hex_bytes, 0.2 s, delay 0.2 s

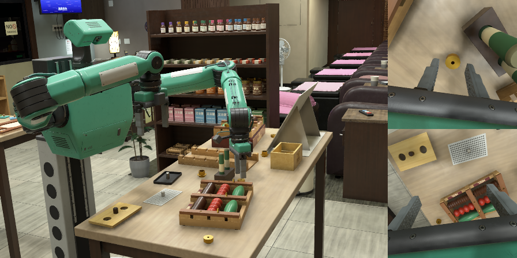R -146 337 1403, 0 100 0, 58 0 81, 110. L 145 565 1575, 0 100 -1, -24 1 97, 44. Base. Camera 608, -1 24 97, 100 5 0

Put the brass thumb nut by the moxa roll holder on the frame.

8008008008008008000008028038858008018089A3800800800
